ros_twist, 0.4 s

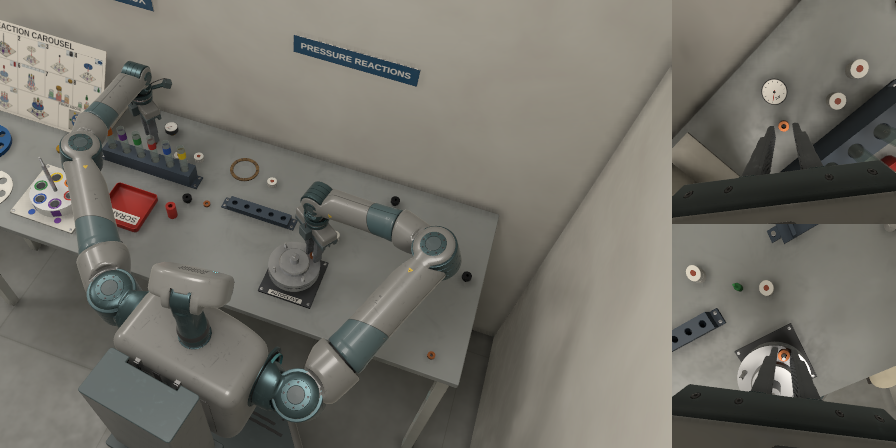R 514 -40 93, -1 1 -100, -45 -89 0, 23. L 681 649 39, 0 0 -100, -44 -90 0, 32. Base. Camera -333 -439 1623, 52 21 -83, 46 -89 6

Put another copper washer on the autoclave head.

right_twist: {linear: {x: -0.002, y: -0.012, z: 0.081}, angular: {x: -0.01, y: 0.00, z: -0.04}}
right_gripper: {position: 0.032}
left_twist: {linear: {x: 0.003, y: 0.000, z: -0.053}, angular: {x: 0.00, y: 0.00, z: 0.00}}
left_gripper: {position: 0.032}
cmd_vel: {linear: {x: 0.000, y: 0.000}, angular: {z: 0.000}}
